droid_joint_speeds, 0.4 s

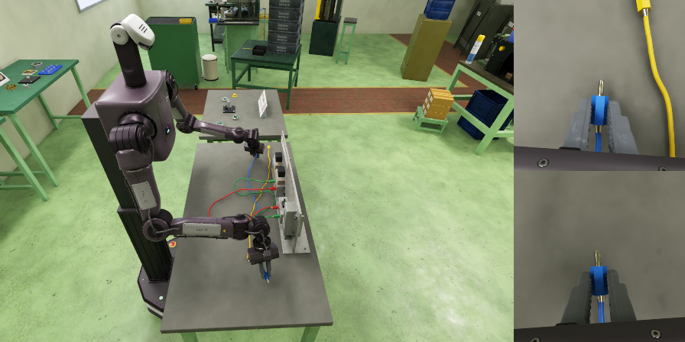R joints 7 24 -9 81 1 -81 81, 507 -413 51, 11 -41 -91, -97 -26 0, 15. L joints 7 24 -16 82 4 -80 81, 508 371 39, 14 40 -90, 95 -32 0, 15. Torso joints 911. Base. Camera 428 -965 1060, 5 76 -65, 100 -5 2

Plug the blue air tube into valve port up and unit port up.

[-0.19, 0.02, 0.18, 0.47, -0.60, 0.02, -0.15, 1.00, -0.16, 0.03, 0.03, 0.32, -0.28, 0.12, -0.32, 1.00, 0.000, 0.000, 0.000, 0.000]
